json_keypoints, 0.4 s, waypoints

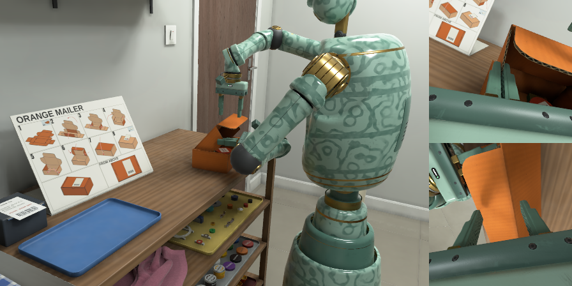R 444 15 208, 2 0 -100, 100 9 2, 62. L 441 95 117, 98 18 -4, 18 -98 9, 2. Base. Camera -104 1320 535, 40 -86 -30, -90 -43 3
{"right": {"points": [441.4, 14.7, 328.1, 402.7, 11.1, 207.4, 484.4, 18.8, 208.8]}, "left": {"points": [323.4, 73.6, 121.5, 443.4, 83.9, 118.0, 439.4, 105.8, 115.9]}, "base": [0.0, 0.0, 0.000]}

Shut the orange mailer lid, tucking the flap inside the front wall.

{"right": {"points": [456.3, 18.9, 288.1, 417.9, 16.3, 167.2, 499.7, 23.8, 169.0]}, "left": {"points": [323.2, 74.0, 121.4, 443.3, 83.8, 118.0, 439.2, 106.4, 115.8]}, "base": [0.1, 0.0, 0.000]}
